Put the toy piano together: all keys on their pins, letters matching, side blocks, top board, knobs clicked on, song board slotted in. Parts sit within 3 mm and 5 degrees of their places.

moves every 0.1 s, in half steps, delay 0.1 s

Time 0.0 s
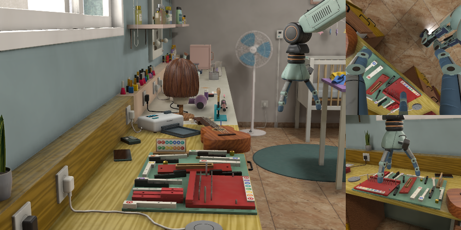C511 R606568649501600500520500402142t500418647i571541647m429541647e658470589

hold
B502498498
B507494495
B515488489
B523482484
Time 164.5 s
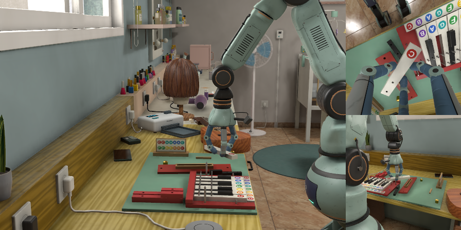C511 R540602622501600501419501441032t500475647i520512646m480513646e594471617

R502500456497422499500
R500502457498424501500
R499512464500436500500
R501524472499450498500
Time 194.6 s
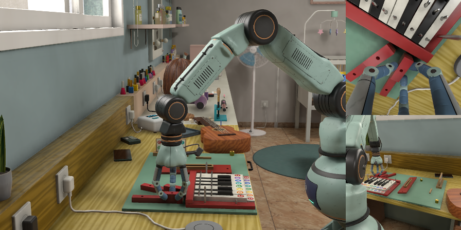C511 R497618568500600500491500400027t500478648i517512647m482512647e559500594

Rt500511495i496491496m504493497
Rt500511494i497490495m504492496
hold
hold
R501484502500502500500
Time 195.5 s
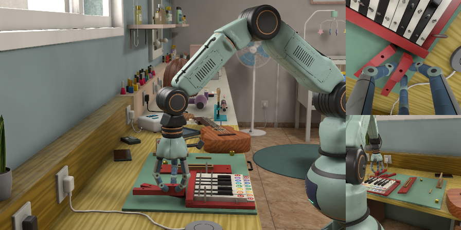C511 R498610570500600500482500402026t500478647i517510645m483511646e563495596

R524446542499570498500
R525472543499576498500
R525490543499576498500
R525498543500576500500
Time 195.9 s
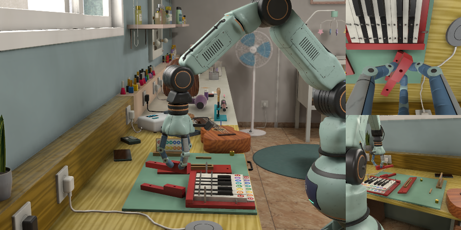C511 R503598578500600500436500423026t500478647i517510645m483511646e571486602

R525500543502576499500
R525500543501576497500
R524502542501576497500
R524500542502576499500
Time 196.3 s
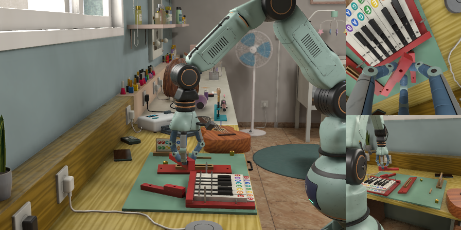C511 R508597588501600500404500471026t500478647i517510645m483511646e575482606

R527500543500576500500
R527500543500576500500
R525500543502576499500
R525498543502576499500
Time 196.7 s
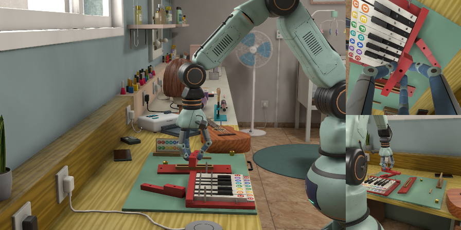C511 R514598597501600500404501528026t500478647i517510645m483511646e579479610

R525500543500576500500
R525500543500576500500
R525500543501576497500
R524500542501574497500
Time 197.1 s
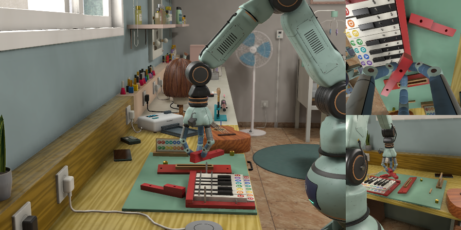C511 R519597607500600500436501577026t500478647i517510645m483511646e583476613

R526500541502574499500
R525500539502572499500
R522502538502566499500
R514510527502544499500
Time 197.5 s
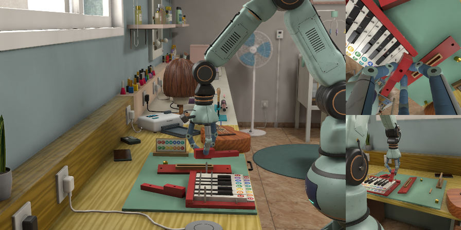C511 R525597616501600500487501599026t500478647i517510645m483511646e587474616

R507516514500524500500
R505512504500510500500
hold
hold
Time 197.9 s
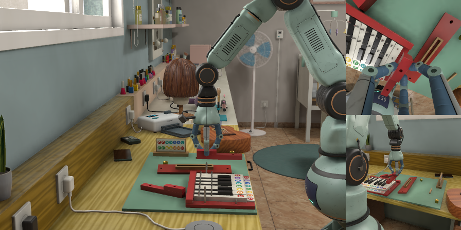C511 R527600620501600500510500600026t500478647i517510645m483511646e587474617

hold
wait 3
R500508500497504499500
R500514500494506497500
R500512500494504497500
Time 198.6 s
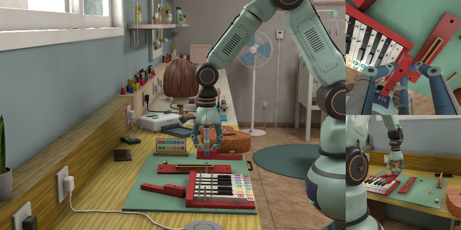C511 R527601620502600499511501599026t500478647i517510645m483511646e586475617

R500510500497502499500
R500508500
R500508500
R500508500
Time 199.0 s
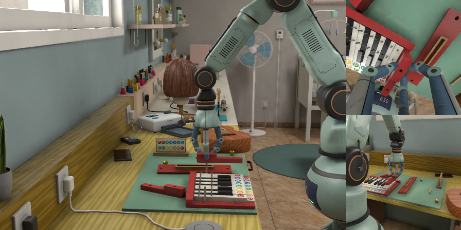C511 R527603620503600496513503599026t500478647i517510645m483511646e584476618

R500510500
R500514500
R500518500
R500522500
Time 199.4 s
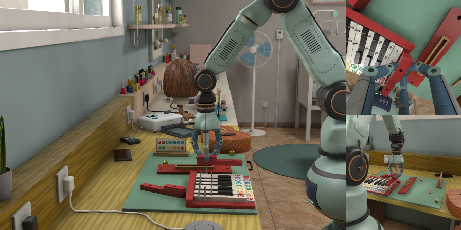C511 R527605620503600496513503599026t500478647i517510645m483511646e582477618

R500524500
R500520500
R500516500
R500512500
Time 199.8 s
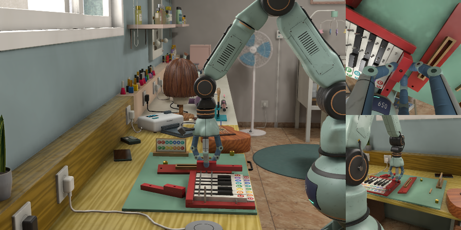C511 R527610620503600496513503599026t500478647i517510645m483511646e579479618

R500510500
R500508500
R500508500
R500508500
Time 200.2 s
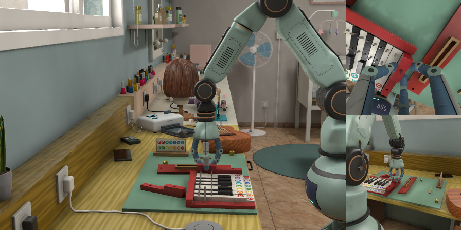C511 R527613620503600496513503599026t500478647i517510645m483511646e577480618

R500510500
R500512500
R500510500
R500506500
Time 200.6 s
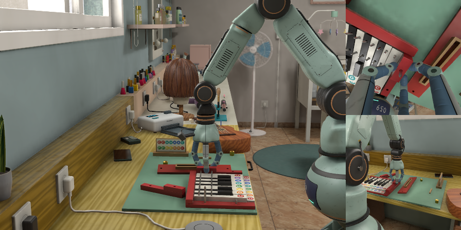C511 R527615620503600496513503599026t500478647i517510645m483511646e576481619

Rt500502500i501501502m498499501
Rt500503500i502501502m497498501
Rt500505500i503501503m496497501
Rt500504500i502499502m498498501
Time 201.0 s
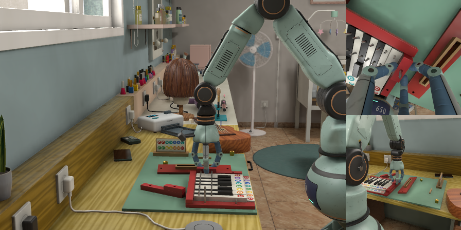C511 R527615620503600496513504599028t500477647i518512647m482512647e576481619

Rt500501500i499499500m500499500
Rt500498499i499499498m500500499
Rt500496499i501501498m498501499
Rt500494500i504502499m496502500
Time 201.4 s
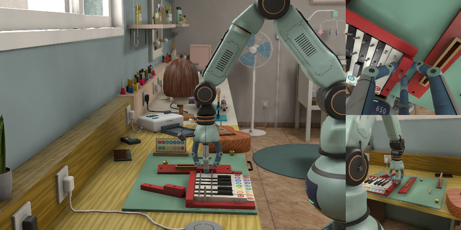C511 R527615619503600496513504599029t500478647i519513648m482513647e576481619

Rt500492500i506503499m493503500
Rt500492501i505501500m495501500
Rt500493501
Ri501500500
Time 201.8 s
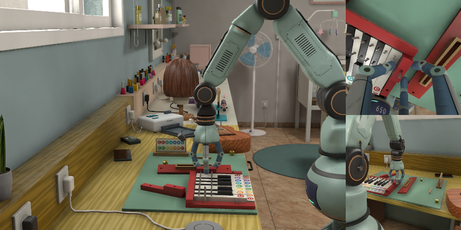C511 R527616620503600496513504599040t500472646i524515646m476515647e576482619

hold
Rt500496501
hold
Rt500497501
R500500500t500498501m500499500
R499486498t500503499i494497498m506496498
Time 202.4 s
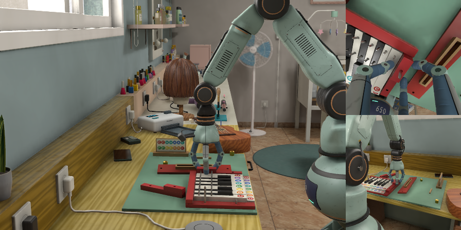C511 R527615620503600496513504599043t500469646i525515647m475515647e576482619

R497468495500502500500t500510497i487492495m513492495
R483446480500508500500t500517494i481489491m519489491
R467436458502514499500t500499501i505503502m495503502
R446454436503522501500
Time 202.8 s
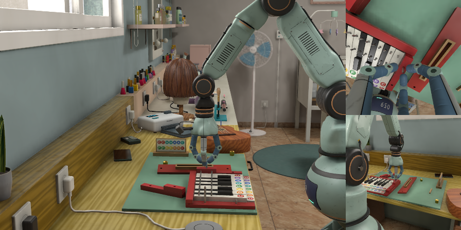C511 R524607616502600496517503599014t500481643i511507641m489507641e579479618

R433482420503528501500m487507505
R424498411503530501500
R425504413503530501500
R433520418501528502500
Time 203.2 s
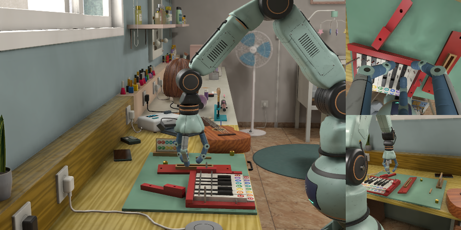C511 R510603599502600499537500593040t500472646i524514646m476514647e575482611

R441538429502524504500
R460540453502516504500
R481530476499508503500
R494516492
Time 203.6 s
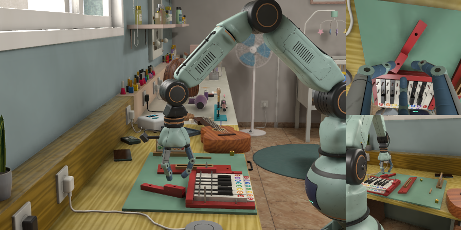C511 R499610586500600501550499586041t500472646i524514647m476514647e565492603

hold
hold
hold
hold
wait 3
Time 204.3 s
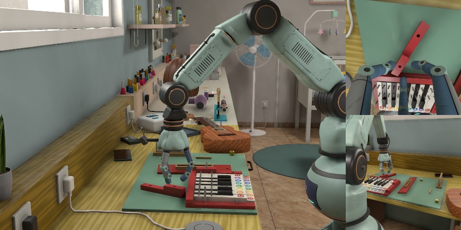C511 R499611585500600500551500586041t500472646i524514647m475514647e564493603

R501506502
R503514501
R502520499
R500522500
R500520500
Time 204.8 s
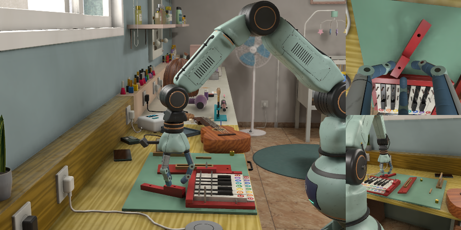C511 R499614585500600500551500586041t500472646i524514647m475514647e563494603

R500516500
R500512500
R500508500
hold
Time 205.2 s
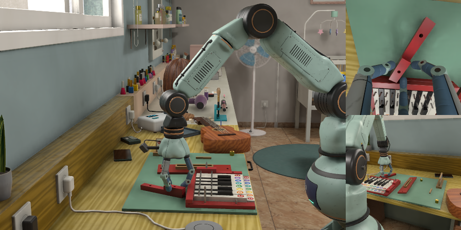C511 R499617585500600500551500586041t500472646i524514647m475514647e561496602

hold
hold
Rt500507500i494496500m506496500
hold
Rt500506500
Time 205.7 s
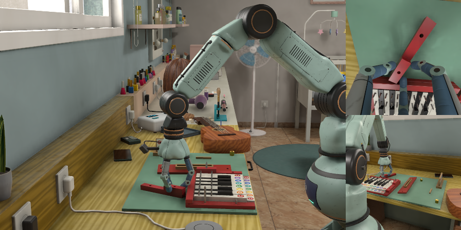C511 R499618585500600500551500586034t500475646i522513647m478512647e561496602

Rt500504500i497498500m504498500
Rt500507499i496497499m506497499
Rt500509499i495496499m507496498
Rt500510498i494494498m506494497
Rt500510496i494493497m505493496
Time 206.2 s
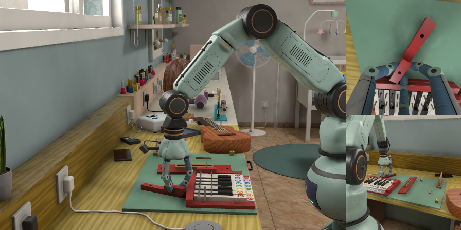C511 R499618585500600500551500586027t500478648i518512647m483512647e561496602

Rt500510494i495491496m503491496
hold
hold
hold
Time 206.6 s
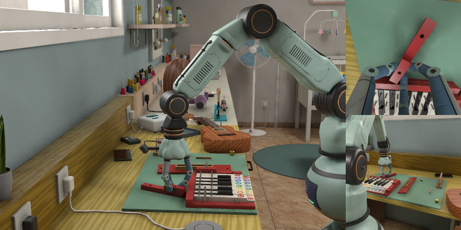C511 R499618585500600500551500586025t500478647i517511646m483511646e561496602

R500482500
R502460499500494500500
R505430493500474500500
R511412487500454500500
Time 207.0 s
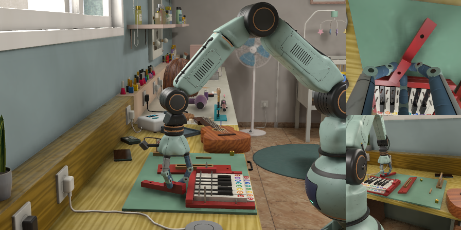C511 R499614585500600500549500587025t500477647i517511646m483510646e563494603

R516424483500436500500
R517452480502426499500
R516478478502422499500
R517494480499422498500
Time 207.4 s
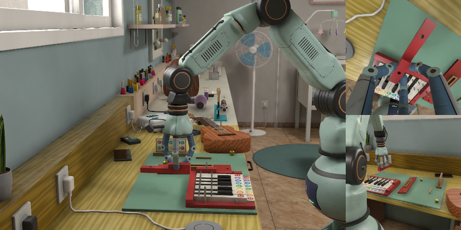C511 R502598582500600500506500600025t500477647i517511646m483510646e571486603

R517500480499422498500
R518500479500422500500
R518500479500422500500
R518500479500420500500
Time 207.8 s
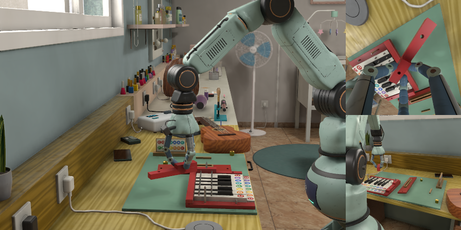C511 R506597577500600500449500586025t500477647i517511646m483510646e573484602

R517500480500420500500
R517500480499422498500
R518500479499422498500
R518500479498422501500
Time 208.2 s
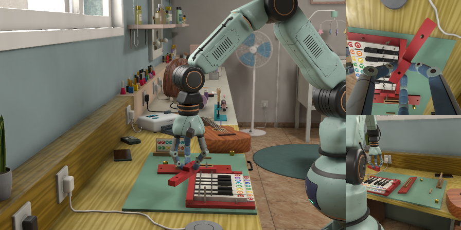C511 R510597573501600500409501542025t500477647i517511646m483510646e575483600

R517500480498422501500
R517500480500420500500
R518500477500420500500
R518500479500422500500
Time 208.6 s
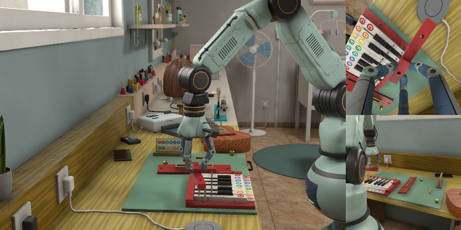C511 R514597568501600500401501483025t500477647i517511646m483510646e576482599

R518500479500420500500
R517500480500420500500
R517500480499420498500
R518500479499422498500
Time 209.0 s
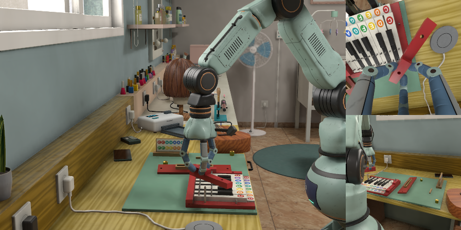C511 R518598564501600500428500430025t500477647i517511646m483510646e578482597

R517500480498424501500
R515502481498430501500
R511508487500452500500
R505516493500474500500
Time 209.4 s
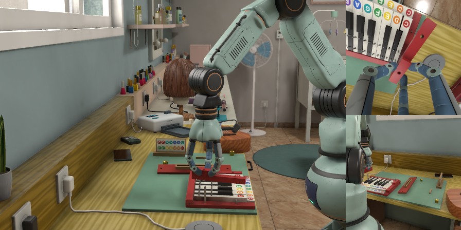C511 R521598559501600500477500403025t500477647i517511646m483510646e579481596

R501512497500488500500
hold
hold
hold
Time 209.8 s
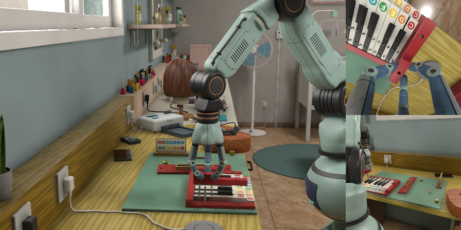C511 R522600558501600500490500400025t500477647i517511646m483510646e578482595

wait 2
R502506499504500498500
R502510499505498497500
R502510499506498499500
R500508500
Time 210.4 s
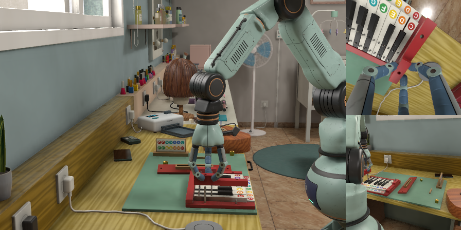C511 R522601558502600502490502400025t500477647i517511646m483510646e577483594

R500508500
R500508500500498500500
R500508500
R500508500
